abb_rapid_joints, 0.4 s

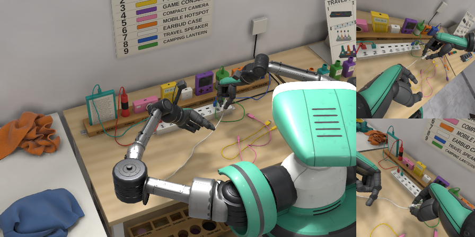R joints 92 36 -76 91 78 -64 39, 589 -32 143, -18 24 -96, 93 36 -8, 0, tips 15 37 124, 16 56 125, 6 45 63, -10 42 56, -22 42 51. L joints 96 55 -90 96 128 -55 42, 498 68 151, -55 -71 -43, -80 30 52, 13, tips 15 -27 124, 15 -67 125, 6 -43 74, -10 -40 66, -22 -39 60. Torso joints 200. Base. Camera -596 688 1324, 67 -31 -67, -41 -91 1
T_ROB_R: MoveAbsJ [92.3,36.4,-76.5,90.7,77.7,-63.6,39.3], vmax, fine, tool0;
T_ROB_R: g_MoveTo 0.0;
T_ROB_R: Set_thumb [15.1,36.6,124.1];
T_ROB_R: Set_index [16.1,55.8,125.5];
T_ROB_R: Set_middle [6.5,45.0,62.7];
T_ROB_R: Set_ring [-10.4,42.3,56.0];
T_ROB_R: Set_little [-21.9,41.8,50.7];
T_ROB_L: MoveAbsJ [95.8,54.8,-90.0,96.2,127.6,-55.5,42.1], vmax, fine, tool0;
T_ROB_L: g_MoveTo 13.2;
T_ROB_L: Set_thumb [14.6,-26.9,124.2];
T_ROB_L: Set_index [14.9,-66.8,125.0];
T_ROB_L: Set_middle [6.2,-43.4,74.0];
T_ROB_L: Set_ring [-9.6,-40.3,65.9];
T_ROB_L: Set_little [-21.6,-39.1,59.9];
Set_torso [200.3];
Set_base [0.0,0.0,0.0];

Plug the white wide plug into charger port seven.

T_ROB_R: MoveAbsJ [97.0,22.4,-84.4,76.5,57.5,-70.1,56.3], vmax, fine, tool0;
T_ROB_R: Set_thumb [16.1,45.8,121.3];
T_ROB_R: Set_index [17.8,45.4,121.9];
T_ROB_R: Set_middle [6.5,45.0,62.5];
T_ROB_R: Set_ring [-10.6,42.5,55.8];
T_ROB_R: Set_little [-21.4,41.5,51.2];
T_ROB_L: MoveAbsJ [102.6,58.1,-91.8,106.4,109.4,-50.9,43.3], vmax, fine, tool0;
T_ROB_L: g_MoveTo 13.3;
T_ROB_L: Set_thumb [14.7,-26.8,124.2];
T_ROB_L: Set_index [14.7,-66.4,124.9];
T_ROB_L: Set_middle [6.1,-43.8,73.9];
T_ROB_L: Set_ring [-9.7,-39.6,65.2];
T_ROB_L: Set_little [-21.5,-39.1,59.9];
Set_base [-0.1,-0.1,0.0];
